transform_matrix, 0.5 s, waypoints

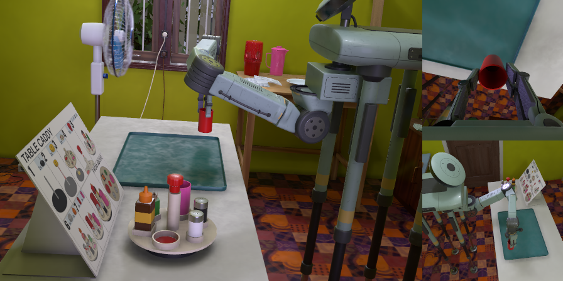R 530 -322 944, 0 -1 -100, 25 -97 1, 52. Base. Camera 606 1415 1401, -6 -95 -31, -100 4 7
matrix: 0.967 0.254 0.005 0.530 0.254 -0.967 -0.011 -0.322 0.002 0.012 -1.000 0.944; gripper: 0.052
base: 0.000 0.000 0.000

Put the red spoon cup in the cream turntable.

matrix: 0.845 0.535 -0.003 0.561 0.535 -0.845 -0.003 -0.202 -0.004 0.002 -1.000 0.967; gripper: 0.043
